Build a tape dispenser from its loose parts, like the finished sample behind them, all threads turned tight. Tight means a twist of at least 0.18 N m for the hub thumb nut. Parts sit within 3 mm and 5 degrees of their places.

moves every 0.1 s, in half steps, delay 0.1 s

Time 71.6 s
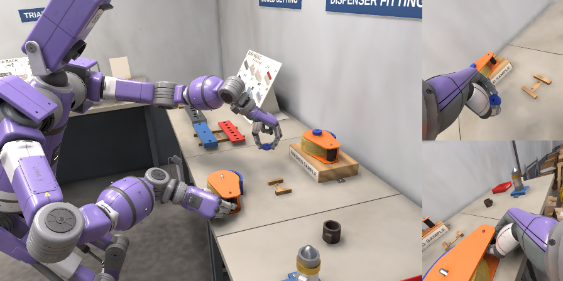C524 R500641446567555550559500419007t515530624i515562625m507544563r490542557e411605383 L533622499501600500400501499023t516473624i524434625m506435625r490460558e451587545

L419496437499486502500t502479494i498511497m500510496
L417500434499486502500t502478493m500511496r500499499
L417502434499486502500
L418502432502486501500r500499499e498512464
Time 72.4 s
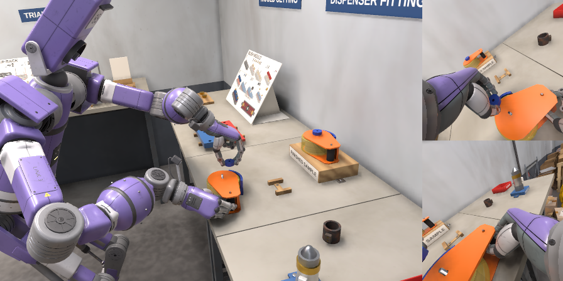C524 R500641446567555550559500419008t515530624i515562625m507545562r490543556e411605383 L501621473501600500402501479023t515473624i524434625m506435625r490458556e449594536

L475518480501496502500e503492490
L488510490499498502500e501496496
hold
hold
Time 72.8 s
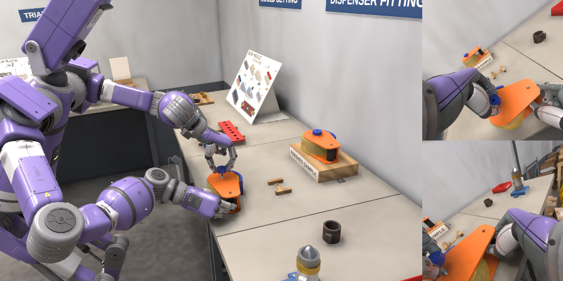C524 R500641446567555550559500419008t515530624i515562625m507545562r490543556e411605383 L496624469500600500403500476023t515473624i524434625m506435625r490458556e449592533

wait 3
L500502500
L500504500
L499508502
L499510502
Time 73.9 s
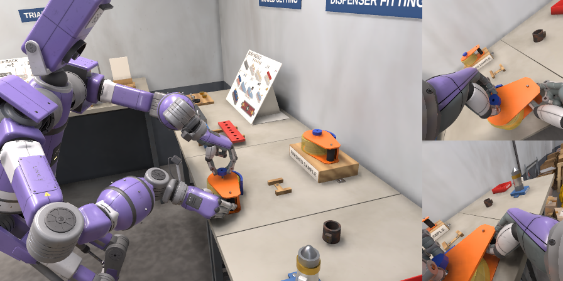C524 R500641446567555550559500419008t515530624i515562625m507545562r490543556e411605383 L496626469500600500403500476023t515473624i524434625m506435625r490458556e449593534

L500508500
L500506500
hold
hold
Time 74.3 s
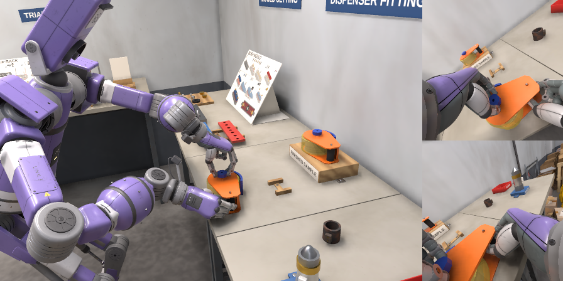C524 R500641446567555550559500419008t515530624i515562625m507545562r490543556e411605383 L496628469500600500403500476023t515473624i524434625m506435625r490458556e449594534

L500500500500516500500t501479493m500510496r500499500
L500500500500536500500t501480494
L500502500500566500500
L500502500499590502500t501481495i499510497m500509497e499492575
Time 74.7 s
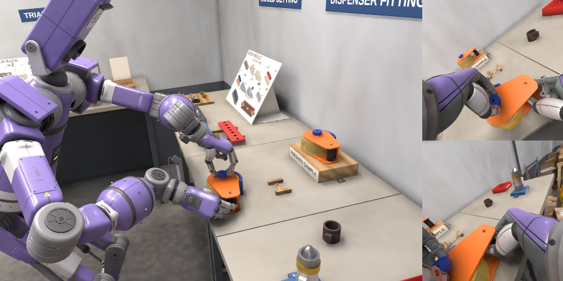C524 R500641446567555550559500419008t515530624i515562625m507545562r490543556e411605383 L496628469500600500401500487023t515473624i524435625m506435625r490457556e449595537

L499502502499602502500
L499500502500606500500t501482495
L500502500500608500500
L500502500499608502500
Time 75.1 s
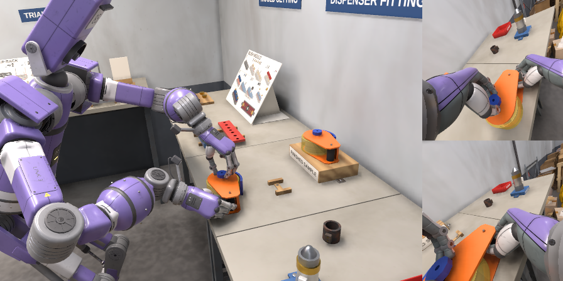C524 R500641446567555550559500419008t515530624i515562625m507545562r490543556e411605383 L496628469500600501415500553023t515473624i524435625m507435625r490457556e448593550

L499502502499606502500
L500502500498606501500
L502502501498608501500
L502500501500604500500
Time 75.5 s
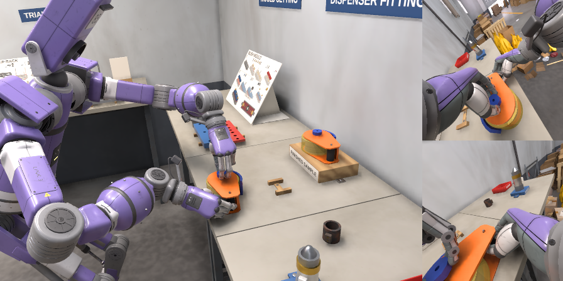C524 R500641447567555550559500419008t515530624i515562625m507545562r490543556e411605383 L496628469500600501475499597023t515473624i524435625m507435625r490457556e449590550

L500500500500598500500
L500502500500592500500
L500500500500570500500
L500500500501536498500
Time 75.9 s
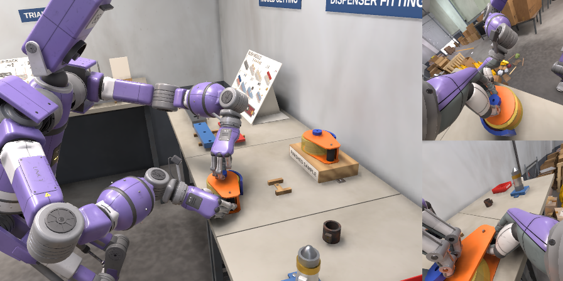C524 R500641447567555549559500419008t515530624i515562625m507545562r490543556e411605383 L496628469499600500542500591023t515473624i524435625m507435625r490457556e452584532

hold
hold
hold
hold
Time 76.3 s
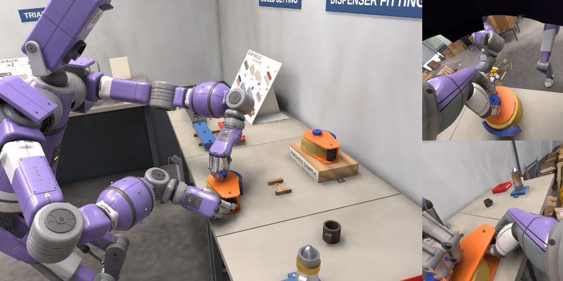C524 R500641447567555550559500419008t515530624i515562625m507545562r490543556e411605383 L496628469500600500556500583023t515473624i524435625m507435625r490457556e452581525

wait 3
L501502502t500490497i499505498m500505498
L501502502500498500500t500499500i500501500m500501500
L502502501500494500500t500501500i500499500m500499500
L502502501500484500500t500501500i500499500m500499500
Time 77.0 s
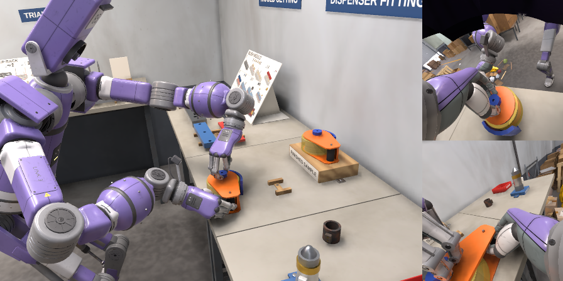C524 R500641447567555550559500419008t515530624i515562625m507545562r490543556e411605383 L496628469500600500556500583024t515474624i524434625m507434625r490457556e452581525

L502502501500454500500t500502500i500498500m500498500e498526570
L500502500500426500500t500503500i500497500m500498500
L498502501500408500500t500504500i500495500m500495500r500501503
L498500499498400499500t500502500i499496500r500503506
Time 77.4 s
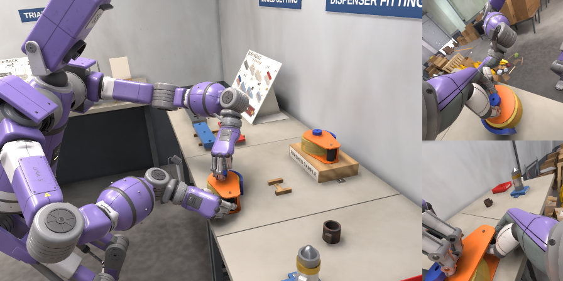C524 R500641446567555550559500419008t515530624i515562625m507545562r490543556e411605383 L497628469500600501529499596030t515476624i525431625m507432626r490457556e451586537

L498498499498398499500i499498500r500503507
L496500499498394499500i499500500r500501506e483524549
L499500498498392499500i500501500r500500504
L501500498498390499500m500501500r500500503
